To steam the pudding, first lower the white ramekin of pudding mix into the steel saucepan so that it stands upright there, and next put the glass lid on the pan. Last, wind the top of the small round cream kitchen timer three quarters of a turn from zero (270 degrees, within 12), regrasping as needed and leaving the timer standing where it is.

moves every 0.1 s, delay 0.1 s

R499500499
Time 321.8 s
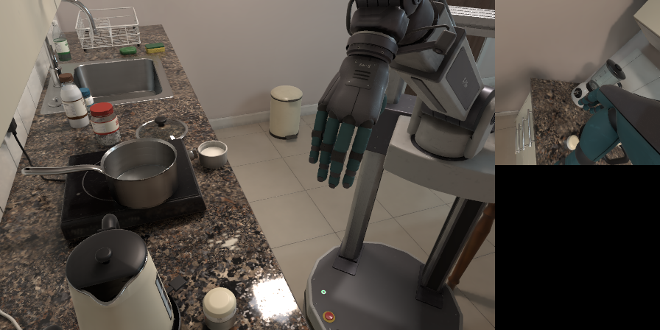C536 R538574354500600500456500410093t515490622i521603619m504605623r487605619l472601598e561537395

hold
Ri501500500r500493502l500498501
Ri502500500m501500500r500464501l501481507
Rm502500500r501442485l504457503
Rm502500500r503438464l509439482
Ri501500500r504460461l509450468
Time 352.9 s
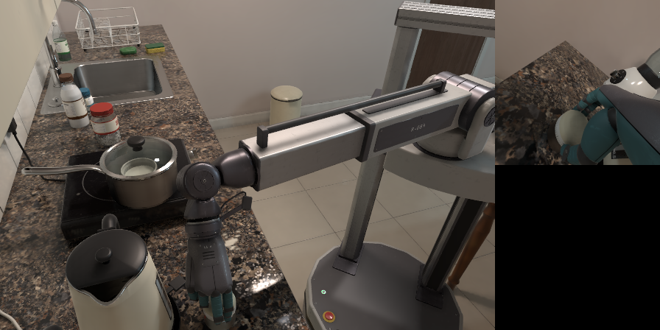C536 R488650345500600500522500402053t514512622i524580623m505581623r492529571l484530561e499601385

R500510499500524500500r500499496
R500510499500533500500t505542485r500500496l501501498
R500510499500537499500
R500510499500537499500m500476494r500500496l500501499
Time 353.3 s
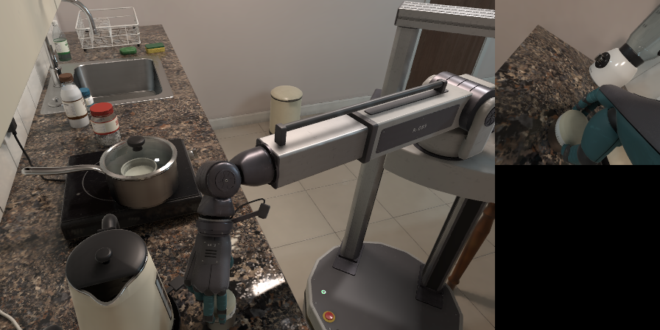C536 R488650345500600500484500401053t513513622i525580623m506582622r492529567l483530558e507601387

R500510499500537500500
R500511500500537500500
R500511500501538499500
R500511500501538499500
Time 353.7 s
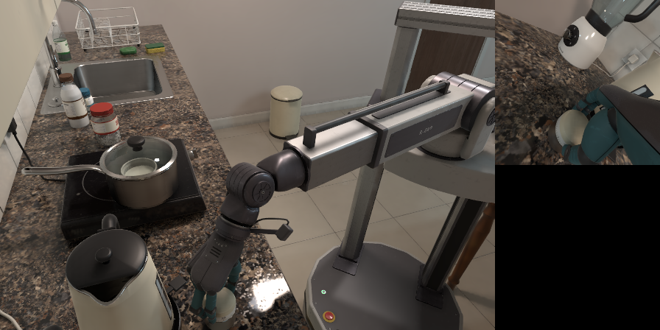C536 R488650345500600499436499423053t512513622i525581623m506582623r492528565l483531557e520601385

R501511500501537500500
R501512500501537500500
R501512500501537499500
R501512500501538498500
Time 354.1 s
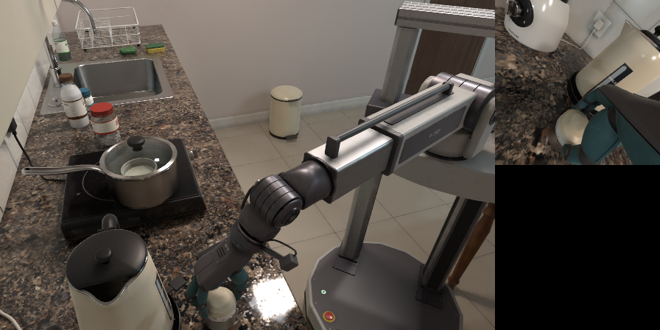C536 R488650345499600499406499467053t512514622i526581623m506583623r492528564l483531557e530601376

R501512500501538498500
R501512500501538499500
R501512500501538499500
R501512500501536498500
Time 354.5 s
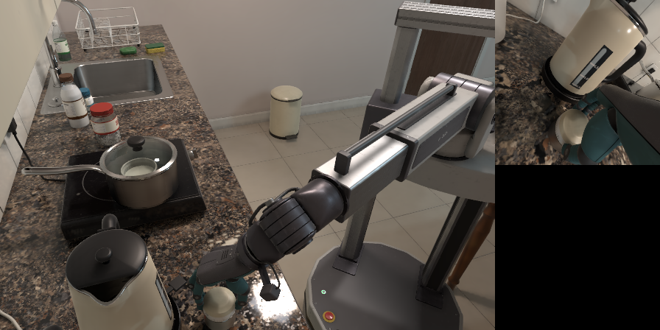C536 R488650345499600499402499520053t513514622i526581623m506583623r492528564l483531557e532601364

R501512500501529498500
R501512500501521498500t505540486i496473496
R502512500501512498500
hold
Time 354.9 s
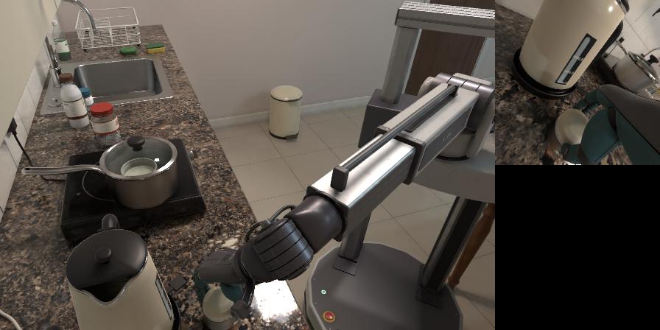C536 R488650345498600499416499555053t514514622i526581623m506583623r492528564l483531557e529600353

hold
Rt504541485i496472495
Rt502532492i496479498m499481496
R501511499t501511498i499493500m500493499r500500499
Rt500499500i500501500m500501500r500500501
Rr499500500
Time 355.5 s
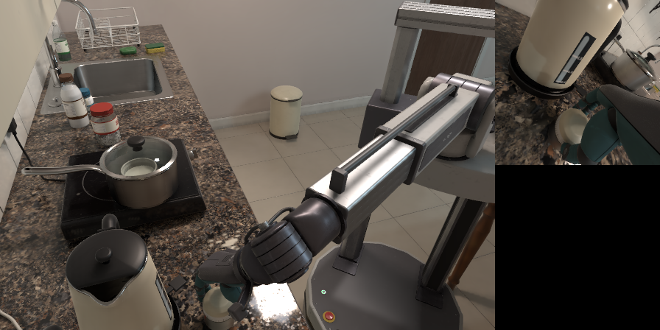C536 R488650345499600500417499556055t515514622i526583623m506584623r492528565l483531557e529600352

Rt500499500r500500499
Rt500499500i500499500m500501500r500500499
R500501500t500498500i500502500m500503500
R500498500t500493500i499506500m500507500r500500503l500500504
R499495500t500491500i498510499m500509500r500501506
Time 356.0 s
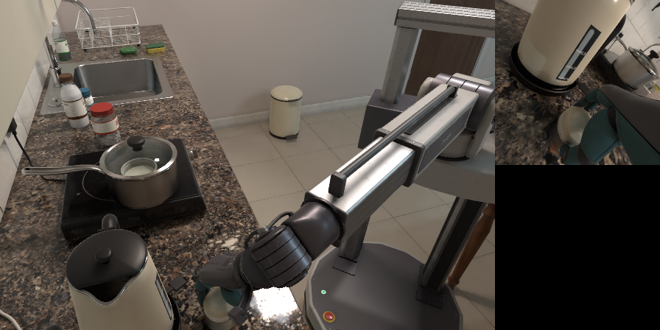C536 R488652345500600500417500556060t515510622i526585623m506586623r492528565l483531557e529602352

R499495500i498506499l500500509
R500496500500498500500t500497500m500503500
R500497500500491500500m500499500r499502507l500501508
R500499499500482500500i499500500r499502506
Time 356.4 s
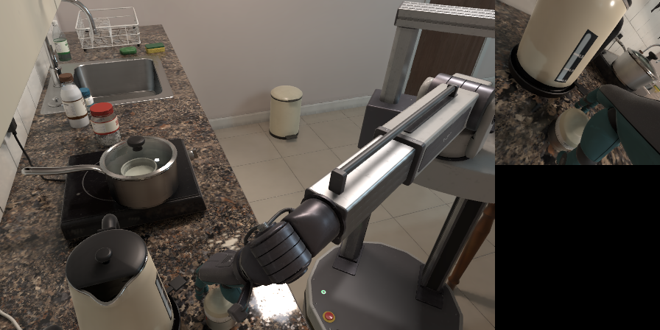C536 R488650345500600500417500555076t515502622i524593622m506594623r492529571l483531564e529600352

R500500500500469500500r499501503l500502505
R499500500499458501500r500501502l500501502
R500499500499454501500l500501502
R500499500499453501500
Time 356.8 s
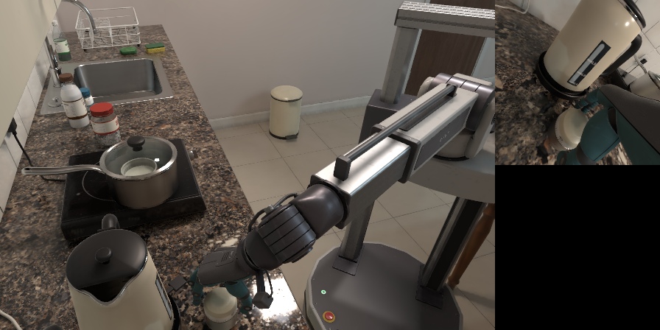C536 R488650345500600500401500517075t515502622i524593622m506593623r491531577l482532569e532600363

R499500500499452501500
R499500500498452501500
R499499500498453500500
R499499500499452500500
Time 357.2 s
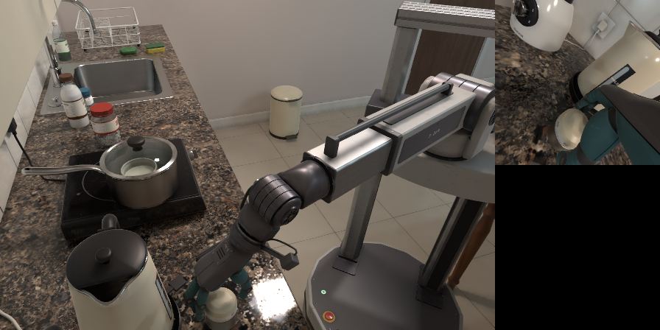C536 R488650345500600501413500450075t515502622i524593622m506593623r492532578l482532570e529600379

R499499499499452500500
R499499499499452500500
R499499499499452500500
R499500500499454500500
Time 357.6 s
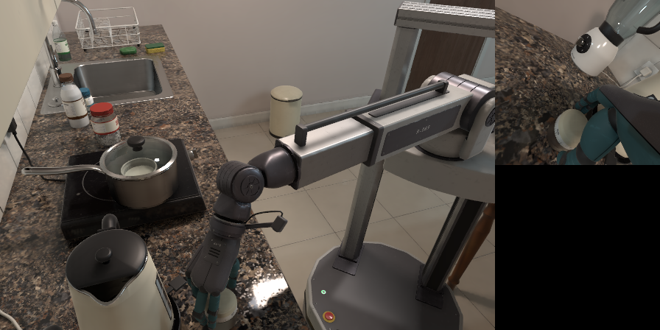C536 R488650345500600501465501406075t515502622i524593622m506593623r492532578l482532570e514600387

R499500499499463499500
R499500499499474499500
R500500499499486499500
R500500500500495499500
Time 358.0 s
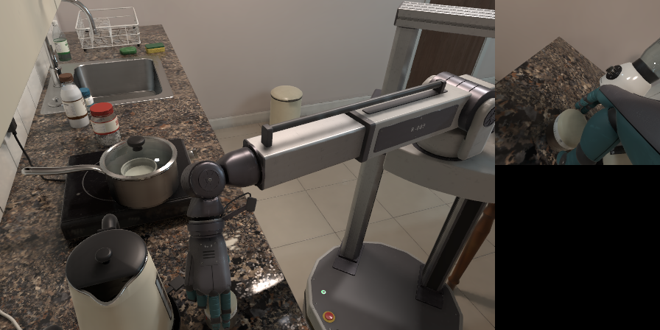C536 R488650345499600500519500402075t515502622i524593622m506593623r492532578l482532570e500600386

hold
hold
Rt500501500i500493501m500498500
Rt500505500i500489501m500495500
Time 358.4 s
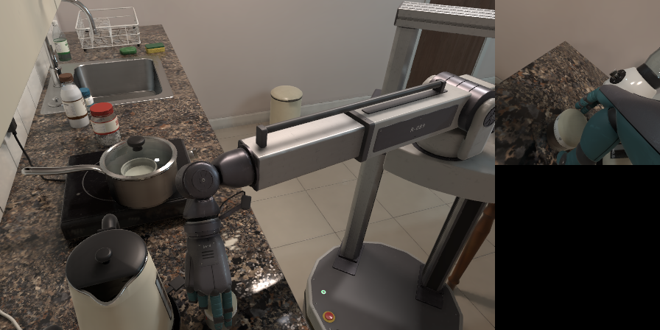C536 R488650345500600500523500403075t515502622i523593622m506593623r492532578l482532570e498600385

Rt500508500i500487501m500491500
Rt500511500i500488500m500489500
R500500499t500509500i500501500m500489500
Rt500506500i500499500m500498500
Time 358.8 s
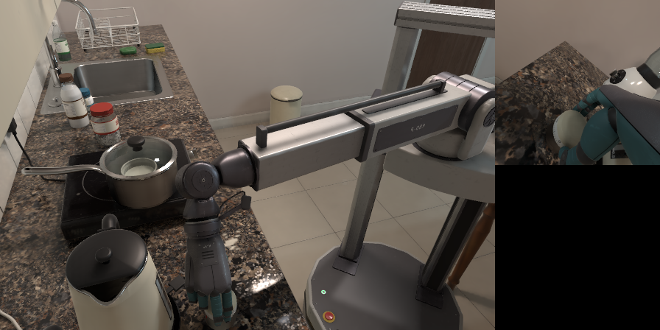C536 R488650345500600500523500403058t515509622i524581623m506583623r492532578l482532570e498600385

Rt501520497i499489499m500493498r500499496l501499498
Rt503535492i498478498m500484496l501499496
R500501499t503539488i498476497m500479494r500499496l502499496
R500504499t504540488i498472495m499477494r500499496l502500496
R500507500t504543485m499476493r500499496l502500496
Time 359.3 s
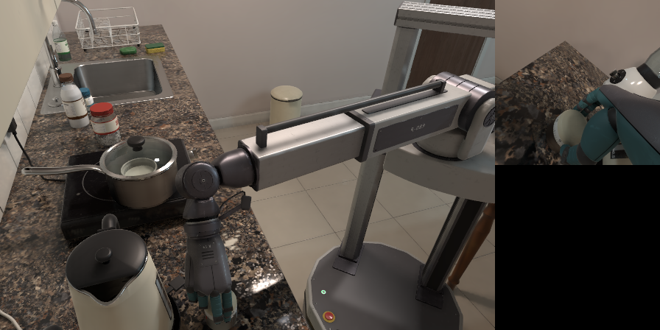C536 R488650345500600500523500403054t515512622i524581623m506581623r492531575l482531567e498600385

R500509500r500499496l501499496
R500510500500501500500r500499496l501499496
R500510499500506500500i497474496r500499496l500499496
R500510499500514499500
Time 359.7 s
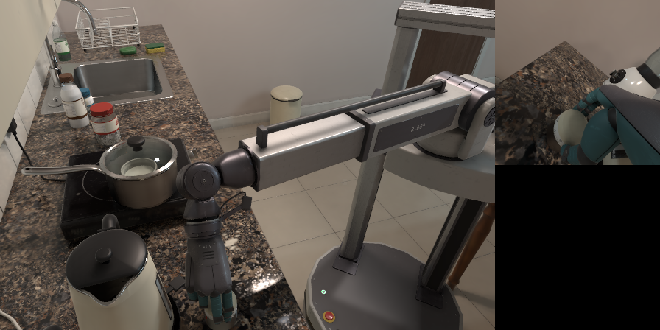C536 R488650345500600500522500403053t514512623i524581623m506580623r492530571l484531562e499601385

R500510499500524499500r500499496l500500498
R500510499501532499500
R500511499501536500500r500500496l500501498
R500511499500538500500
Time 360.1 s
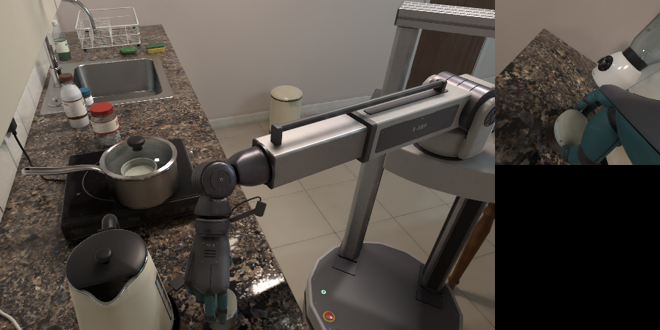C536 R488650345500600500491500400053t513512623i524581623m505580623r492529567l483530558e507601387

R500511500500538500500
R500511499500537499500m500477494r500500497
R500511499500537499500
R500512499501537500500
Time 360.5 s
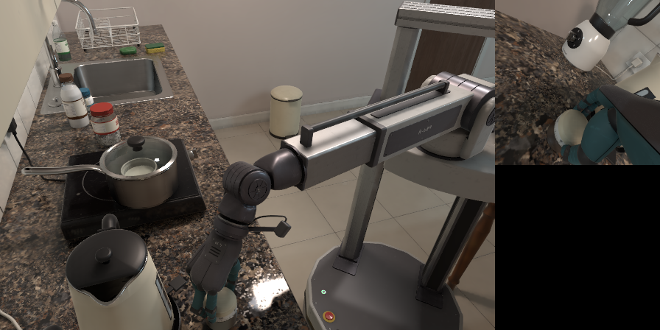C536 R488650345500600500441500419053t513512623i523581623m505581623r492529565l483531557e520601385

R501512499501537500500
R501512499501537499500
R500512499501537499500
R500512499501538499500
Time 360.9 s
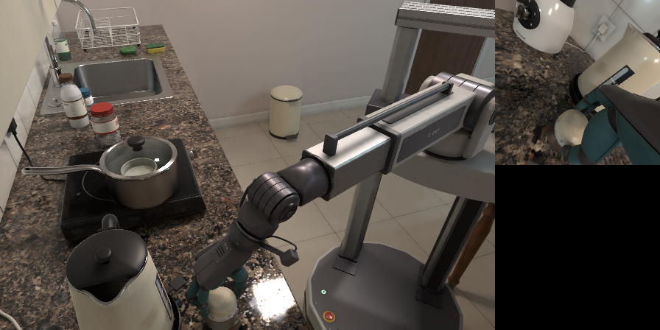C536 R488650345500600499408499461053t512513622i524581623m506581623r492529564l483531556e530601377

R501513499501538499500
R501513499501537498500
R500513499501537498500
R500513499501536498500
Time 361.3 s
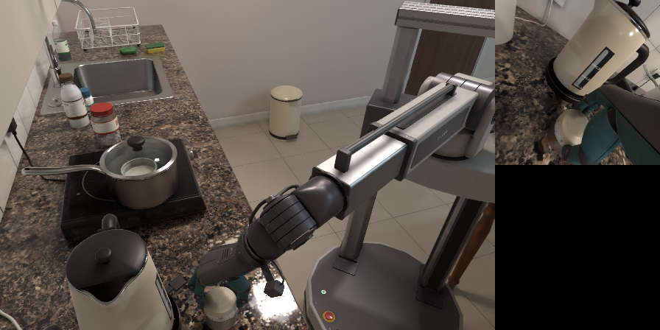C536 R488650345499600499401499514053t513513622i524581623m506581623r492529564l483531556e532600364

R500513499501529498500
R500513498501521498500
R500513498500511498500
R500513499500504499500
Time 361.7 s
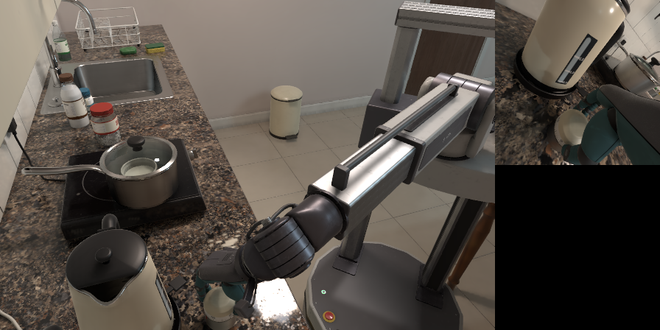C536 R488650345499600500415499553053t513513622i524581623m506581623r492529564l483531556e529600353

hold
hold
R500512499t504533492i498479498m500481496
Rt501512499i500493500m500494499r500500499
R500511499t500499500i500501500m500501500r500499500
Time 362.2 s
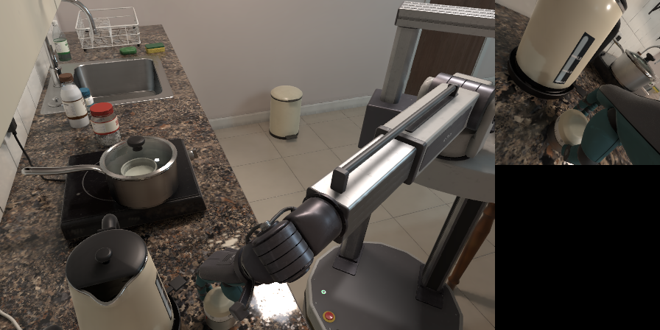C536 R488650345498600500417498556053t513513622i524582623m506581623r492529564l483531556e529601352

R500511499r499500500
Rt500499500r500500499
Ri499500500m500501500r500501500
Rt501498500i500502500m500503500
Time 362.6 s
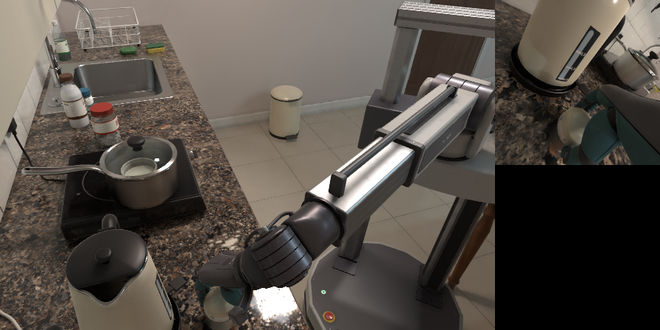C536 R488652345499600500417499556058t512510623i524584623m506583623r492528565l483531557e529602352

R500500500t501494500i500506500m500507500r500500503l500499504
R501492501498499500500t502491499i500510499m500509500r500499506l500500505
R503483502495498502500t502491499i500511498m501510500r499501509l500500505
R507474506490495505500t501491499i500510497m501511500r499502507l500501509
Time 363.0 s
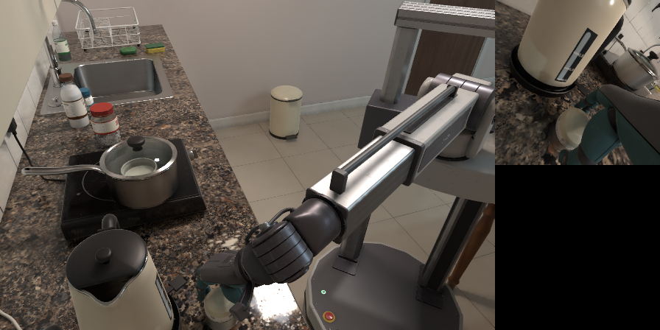C536 R488650345499600498416500555073t514503622i524592622m506591623r492528569l483531560e529601353

R511469510485493508500t501493500i500507498r499503507l500501509
R514468513482491509500i500503499
R514469513480490510500l500501502
R514470513480490511500l500501502
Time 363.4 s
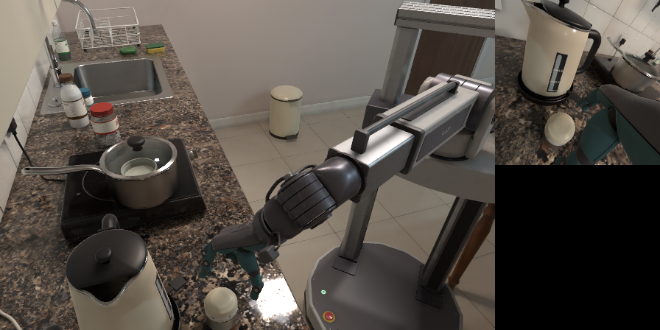C536 R493637349490596475411502545089t515495622i524600620m507600623r491531578l483531569e539592368

R515470514480491510500
R515471514482491509500
R514472513484493508500
R511478510489495505500
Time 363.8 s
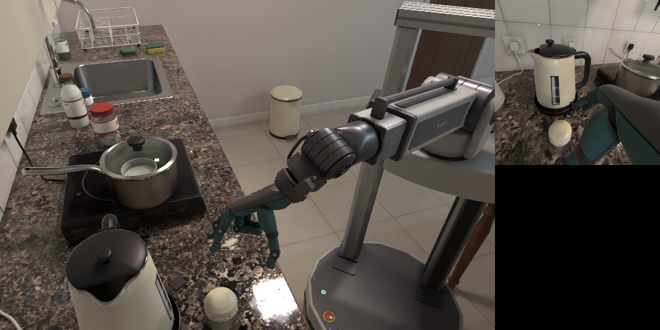C536 R499624354484584448405501531090t515495622i524599620m507600623r491532578l482532569e551587389

R508484506494497503500
R504492502
hold
hold
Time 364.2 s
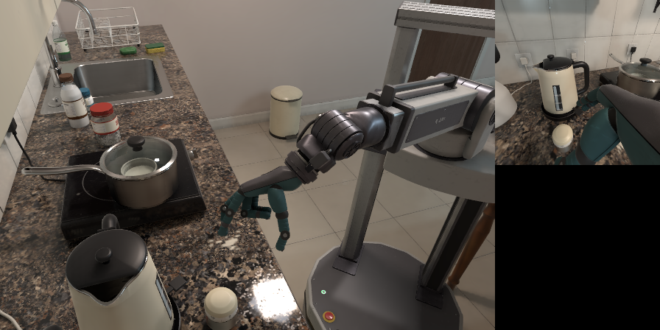C536 R502618356482579441404500528090t515495622i524599620m507600623r491532578l482532569e556585398

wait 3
R499502499
hold
hold
R499500500
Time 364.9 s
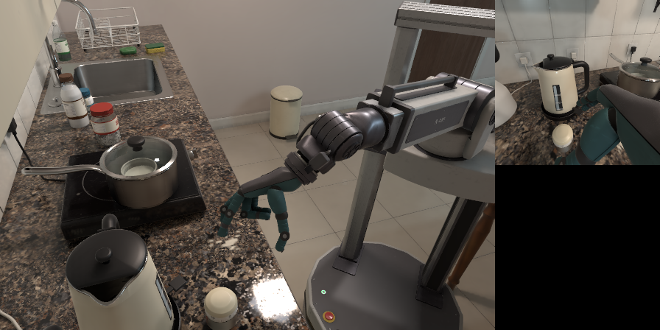C536 R502618356482579441404500528090t515495622i524599620m507600623r491532578l482532569e556585398

hold
hold
hold
hold
hold
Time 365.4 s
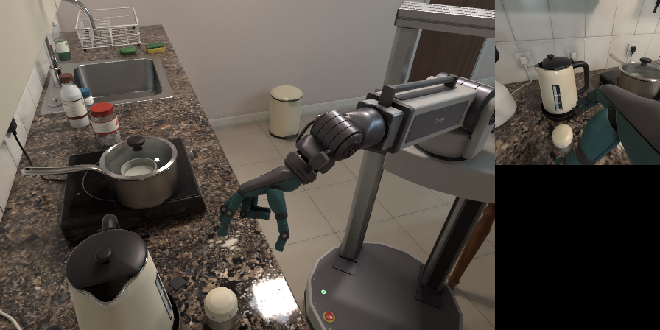C536 R502618356482579441404500528090t515495622i524599620m507600623r491532578l482532569e556585398

hold
hold
hold
hold
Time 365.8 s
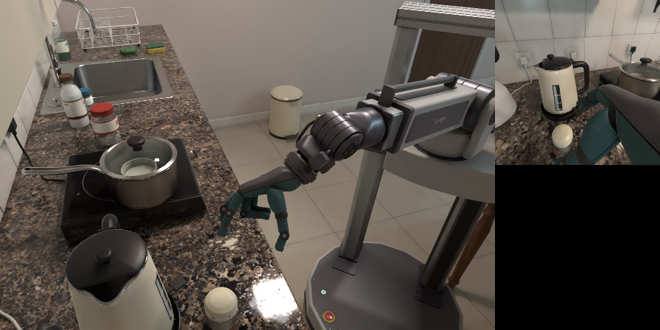C536 R502618356482579441404500528090t515495622i524599620m507600623r491532578l482532569e556585398

hold
hold
hold
hold
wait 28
done
